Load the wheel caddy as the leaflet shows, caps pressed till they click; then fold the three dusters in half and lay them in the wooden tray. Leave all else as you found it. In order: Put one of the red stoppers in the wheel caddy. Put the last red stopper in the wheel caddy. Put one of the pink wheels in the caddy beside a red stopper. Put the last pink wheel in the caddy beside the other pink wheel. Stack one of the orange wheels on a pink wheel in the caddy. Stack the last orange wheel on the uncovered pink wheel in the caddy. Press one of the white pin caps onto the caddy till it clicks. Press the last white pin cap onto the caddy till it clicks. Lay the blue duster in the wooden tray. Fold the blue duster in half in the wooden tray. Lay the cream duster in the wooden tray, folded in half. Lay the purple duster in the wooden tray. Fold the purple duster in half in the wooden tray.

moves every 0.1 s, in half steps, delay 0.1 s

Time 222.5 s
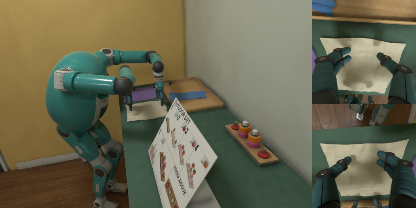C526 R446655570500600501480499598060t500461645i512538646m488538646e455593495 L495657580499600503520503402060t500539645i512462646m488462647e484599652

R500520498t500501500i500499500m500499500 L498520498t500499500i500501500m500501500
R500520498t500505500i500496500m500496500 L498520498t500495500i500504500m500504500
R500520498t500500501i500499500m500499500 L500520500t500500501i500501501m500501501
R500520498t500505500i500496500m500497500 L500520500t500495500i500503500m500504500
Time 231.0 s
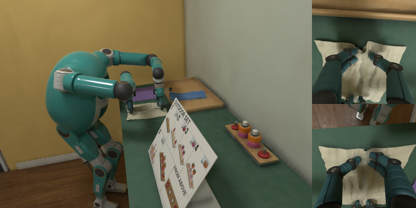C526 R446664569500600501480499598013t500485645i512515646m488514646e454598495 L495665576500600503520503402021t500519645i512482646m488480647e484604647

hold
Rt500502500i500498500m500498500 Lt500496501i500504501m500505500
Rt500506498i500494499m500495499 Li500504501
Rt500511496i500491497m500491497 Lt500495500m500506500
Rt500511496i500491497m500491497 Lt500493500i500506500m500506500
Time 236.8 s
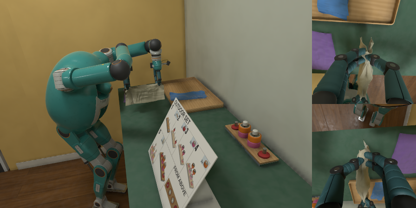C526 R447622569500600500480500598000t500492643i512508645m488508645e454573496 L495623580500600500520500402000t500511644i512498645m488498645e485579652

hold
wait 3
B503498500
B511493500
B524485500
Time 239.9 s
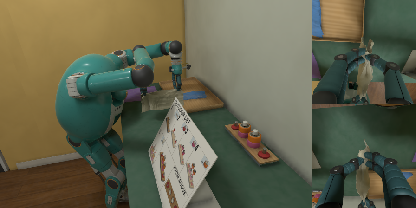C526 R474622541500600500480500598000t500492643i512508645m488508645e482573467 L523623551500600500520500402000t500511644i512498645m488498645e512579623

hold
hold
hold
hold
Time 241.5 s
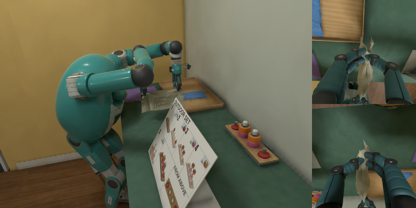C526 R474622541500600500480500598000t500492643i512508645m488508645e482573467 L523623551500600500520500402000t500511644i512498645m488498645e512579623

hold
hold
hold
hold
R510500500 L510500500
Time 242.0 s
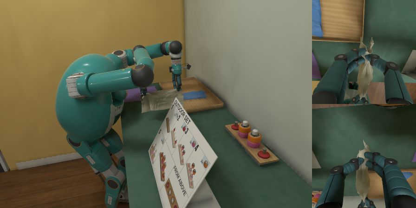C526 R474622541500600500480500598000t500492643i512508645m488508645e482573467 L523623551500600500520500402000t500511644i512498645m488498645e512579623

R521500498500500498500 L521500498500500498500
R533502497501500496500 L533500497501500496500
R544502497501500494500 L544500497501500494500
R549500498501500494500 L549500498501500494500
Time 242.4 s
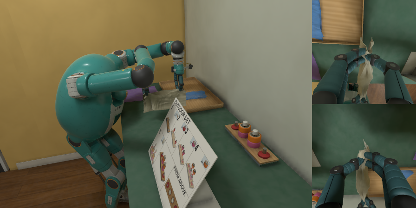C526 R478622541502600500480500598000t500492643i512508645m488508645e482574467 L527623551501600500520500402000t500511644i512498645m488498645e513580622

R551500498501500494500 L549500498501500494500
R549502498 L549500498501500494500
R547502497501500494500 L549502498501500494500
R547502499501500494500 L549502498501500494500
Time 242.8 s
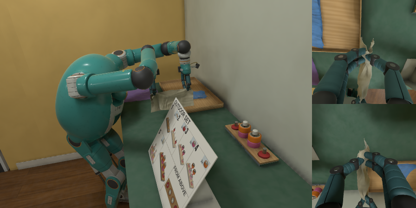C526 R489622540505600501480500598000t500492643i512508645m488508645e482575466 L537624551505600501520500402000t500511644i512498645m488498645e513579620

R549502500501500494500 L547502499499500494500
R549504500501500494500 L549502500499500494500
R547504499501500494500 L549502500501500494500
R547502501501500494500 L547502499
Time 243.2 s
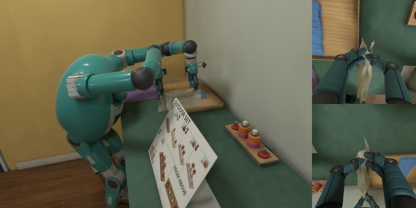C526 R499623540508600501480500598000t500492643i512508645m488508645e482576466 L547624551509600501520499402000t500511644i512498645m488498645e514579617

R547502501501500494500 L547502499501500494500
R550506504501500494500 L551504502502500492500
R552508505502500492500 L553506503502502492500
R555510503502500492500 L557510501500500492500
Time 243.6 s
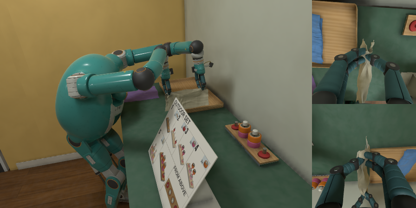C526 R510623540513599502480500598000t500492643i512508645m488508645e483577468 L559625551513599503520500402000t500511644i512498645m488498645e514579612

R556514503502500492500e503500513 L557514501500500492500
R558516504502500492500 L556516503502500492500
R556516503502500492500 L556516505502500492500
R551520502502500492500 L553518503502500492500
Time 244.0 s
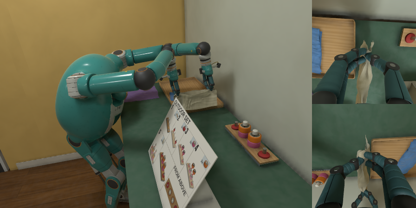C526 R523626541518598503480500598000t500492643i512508645m488508645e483577471 L571627552518598503520500402000t500511644i512498645m488498645e515580607

R544520505502500492500 L546520503502500490500
R534518503502500492500 L536518501502500490500
R524516505502500492500 L526518503500500492500
R512516511497500493500 L514518511495500493500
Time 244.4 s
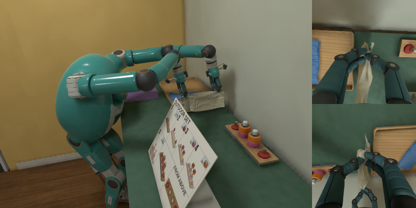C526 R532630542522597504480500598000t500492643i512508645m488508645e484580473 L580631552523597504520500402000t500511644i512498645m488498645e515582602

R504516521493502494500 L506516522493500494500
R498516538491502496500 L498514538490502498500
R493514552488502498500m500492497 L493514552488502498500
R490516557488502498500 L492516558488502498500
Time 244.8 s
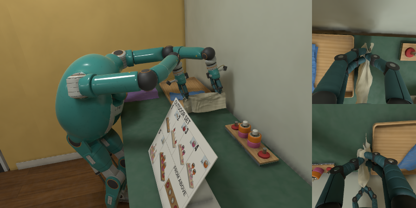C526 R534633545526596501481504598000t500492643i512508645m488508645e485581479 L583635555527596501519496402000t500511644i512498645m488498645e515584609

R490516557490502498500 L493518556488502498500
R490520551490502498500 L492520551490500500500
R490520547490500498500 L492522547490500500500
R491524545490500498500 L493524544490502498500
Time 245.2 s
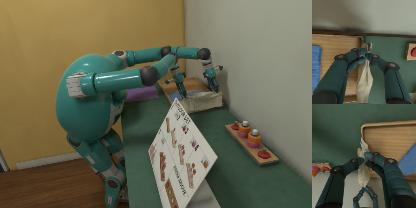C526 R533637556528596493482512598000t500492643i512508645m488508646e486582494 L581638567528596493518487402000t500511644i512498645m488498645e512587626

R491524543490502498500 L493524544490502498500
R491526543490502498500 L493526544490502498500
R492526541490500498500 L494528542490500498500
R492528541492500498500 L494530542490500498500
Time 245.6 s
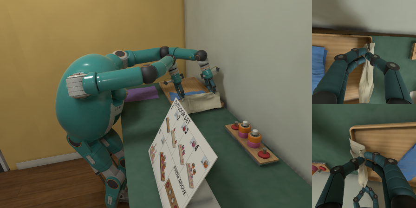C526 R531643567529594485484521596000t500492643i512508645m488508646e484584508 L579644577529594485516479404000t500511644i512498645m488498645e508590637

R492528539492502498500 L494528540492502498500
R493526535492502498500 L495526534492502498500
R494524529495500497500 L496522528494500499500
R496518520496500497500 L498518522496500499500
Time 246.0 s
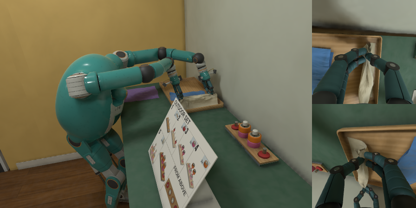C526 R529648575530593478485527595000t500492643i512508645m488508646e480587521 L577650586531593478515473405000t500511644i512498645m488498645e503593646

R496512511498500500500 L500512512
R497506505 L501506506498500500500
R500502502
hold
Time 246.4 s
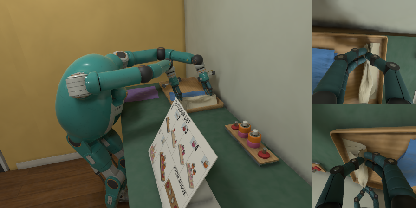C526 R529651578530592476485529594000t500492643i512508645m488508646e478589525 L577653589531592476515471406000t500511644i512498645m488498645e501594649

hold
R497502504 L500502502
R496504507498500500500 L499506506
R495508513 L500510512498500500500
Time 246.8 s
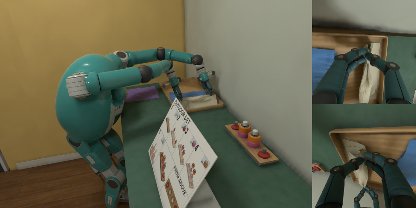C526 R529652578531592477485529594000t500492643i512508645m488508646e478589525 L577653589531592476515470406000t500511644i512498645m488498645e501594649

R495512515498500502500 L499512516496500499500
R494514517 L498514518496500499500
R492514517 L499514516
R493514515498500502500 L501514516498500500500
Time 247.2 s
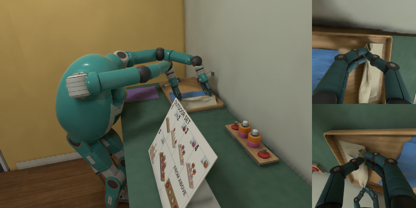C526 R528654582530592475485530594000t500492643i512508645m488508646e475591531 L576656592531591474514468406000t500511644i512498645m488498645e499595651

R493516513 L499516516496500499500m500507497
R493518515500502502500 L499518514
R493518515502502502500 L499518514
R493516513502500502500 L502516513498500500500
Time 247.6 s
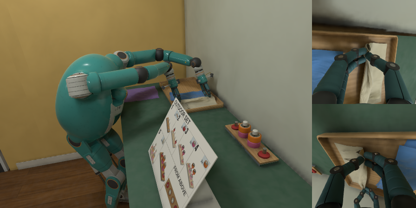C526 R527657585529592474485531594000t500492643i512508645m488508646e471594536 L576659595531591472514467407000t500511644i512498645m488498645e498596654

R494512509502500502500 L502512511
R494510507i500493498 L500510508
R497508505
L504502503
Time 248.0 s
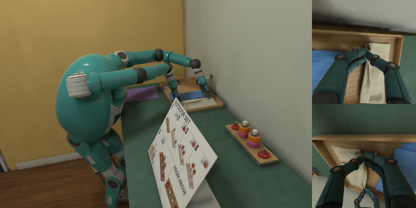C526 R526660586528593475485530594000t500492644i512508645m488508646e469595539 L575661597531591471514466407000t500511644i512498645m488498645e497597655

Rt500509496
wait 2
Rt500508496m500493497 Lt500491497i500507497m500506498
Rt500508497i500494498 Lt500494499i500501499m500500499
Rt500506498i500495498m500495498 L502498500t500501501i500492501m500492501
R498498500t500502499i500499499m500499499 Lt500503501i500489501m500489501
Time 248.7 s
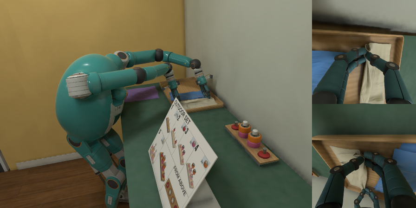C526 R526660587528593475485530594000t500492644i512507646m488508646e468596540 L575662597531591471514466407000t500511645i512497646m488497645e497597655

Rt500493501i500507501m500506501 L500496500t500507501i500486501m500486501
R502496500t500491502i500509501m500509501 Li500490501m500490501
R502496500502500500500t500488502i500511501m500511501 L500496502t500507500i500492500m500492500
R500496500 L500496502502500500500m500496500
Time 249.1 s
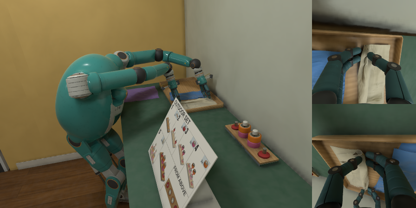C526 R526660587527593475485530594010t500486645i512513646m488513646e468595540 L575661597531591471514466407016t500517646i512484647m488484646e496597655

R500496500504500501500t500493500i500507500m500507500 L500496502t500506500i500494500m500494500
R500494502t500495500i500506500m500506500 L498496502504500501500i500495500
R502492500504498501500t500493500i500507500m500507500 L499494504505500503500t500507500i500493500m500493500
R502488500505498503500 L500490502507498504500t500505500
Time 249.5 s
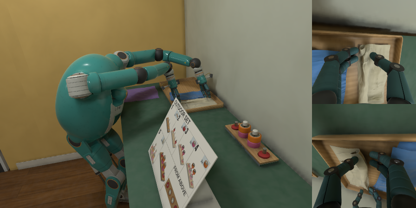C526 R526659587527594478484527595027t500477646i512522647m488521647e470595538 L575660598531591473514468406028t500523646i512478647m488478646e497596655

R500480500509500504500t500494500i500506500m500506500e520480471 L498482502509498504500t500506500i500494500m500494500
R500466498513500505500e529472459 L492470500513500507500
R501460494515498505500t500496500i500504500m500505500e532474453 L490464500515500507500t500504500i500496500m500496500
R504462493515498507500i500503500m500503500e525480456 L491462496514498509500i500497500
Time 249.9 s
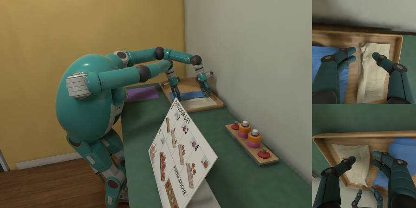C526 R526653587525596485483519597039t500471646i512528647m488528647e474591532 L574655598527594481516476404040t500529646i512472647m488472646e498594653

R504468489514500509500 L491464492514498511500
R508472481514500511500 L490466488514500511500
R511476474514498509500 L489470482514500511500t500501500m500499500
R512480472513498509500 L491474482512500511500
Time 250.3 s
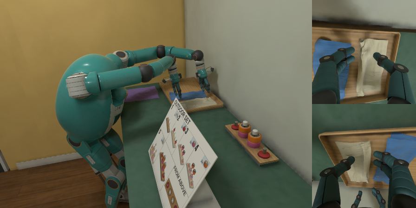C526 R527646584518598496481508598044t500469646i512530647m488530647e479588523 L572648597521597491518487403044t500531646i512470647m488470646e501590649

R509486475509500508500 L493482482509500508500
R508492483505500505500 L496488489505500505500
R504496491504500503500 L497494493503500505500
L498496498
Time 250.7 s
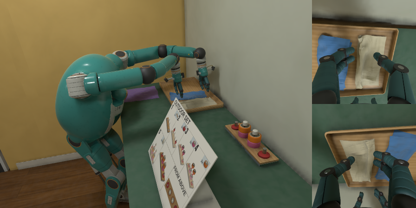C526 R529644580514599502480501598044t500469646i512530647m488530647e482587515 L571644594515599497519494402045t500532646i512470647m488470647e505588643

hold
hold
hold
hold
R503504496504500501500
